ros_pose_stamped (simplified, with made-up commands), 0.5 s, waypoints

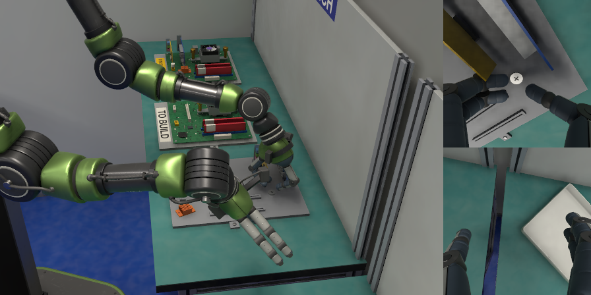R 697 -105 166, 60 13 -79, 52 -82 26, 126, tips 0 -75 146, 12 74 147, -12 74 147. L 653 218 22, 0 0 -100, 94 -34 0, 20, tips 0 19 130, 12 -19 130, -12 -18 130. Base. Camera 806 -868 920, -21 79 -58, 96 27 2
right_pose: {position: {x: 0.6969, y: -0.1053, z: 0.1658}, orientation: {x: 0.897, y: 0.302, z: 0.320, w: 0.035}}
right_gripper: {position: 0.1261}
right_thumb: {thumb_x: 0.0000, thumb_y: -0.0749, thumb_z: 0.1456}
right_index: {index_x: 0.0115, index_y: 0.0736, index_z: 0.1467}
right_middle: {middle_x: -0.0115, middle_y: 0.0736, middle_z: 0.1467}
left_pose: {position: {x: 0.6533, y: 0.2175, z: 0.0218}, orientation: {x: -0.817, y: -0.576, z: 0.000, w: 0.001}}
left_gripper: {position: 0.0204}
left_thumb: {thumb_x: 0.0000, thumb_y: 0.0190, thumb_z: 0.1297}
left_index: {index_x: 0.0115, index_y: -0.0186, index_z: 0.1301}
left_middle: {middle_x: -0.0115, middle_y: -0.0184, middle_z: 0.1303}
base: {forward: 0.0000, left: 0.0000, turn_left: 0.000}

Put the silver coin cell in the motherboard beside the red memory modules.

right_pose: {position: {x: 0.6970, y: -0.1051, z: 0.1659}, orientation: {x: 0.897, y: 0.302, z: 0.319, w: 0.035}}
left_pose: {position: {x: 0.6523, y: 0.2185, z: 0.0007}, orientation: {x: -0.817, y: -0.576, z: 0.000, w: 0.001}}
left_gripper: {position: 0.0205}
left_thumb: {thumb_x: 0.0000, thumb_y: 0.0192, thumb_z: 0.1298}
left_index: {index_x: 0.0115, index_y: -0.0185, index_z: 0.1302}
left_middle: {middle_x: -0.0115, middle_y: -0.0176, middle_z: 0.1297}
base: {forward: -0.0002, left: -0.0001, turn_left: 0.000}
